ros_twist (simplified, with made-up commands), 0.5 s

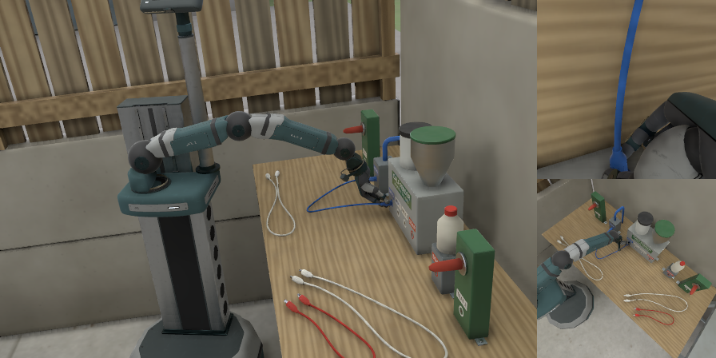R -14 797 876, 35 80 -48, -59 -21 -78, 7, tips 19 34 123, 15 67 125, 6 45 62. Base. Camera 1688 761 1780, -89 -19 -42, -16 98 -11

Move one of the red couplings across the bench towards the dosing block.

twist: {linear: {x: -0.008, y: -0.025, z: 0.012}, angular: {x: 0.00, y: 0.00, z: 0.01}}
gripper: {position: 0.012}
thumb: {thumb_x: -0.006, thumb_y: -0.012, thumb_z: 0.002}
index: {index_x: 0.000, index_y: -0.003, index_z: 0.000}
middle: {middle_x: -0.001, middle_y: -0.006, middle_z: 0.016}
cmd_vel: {linear: {x: 0.000, y: 0.000}, angular: {z: 0.000}}
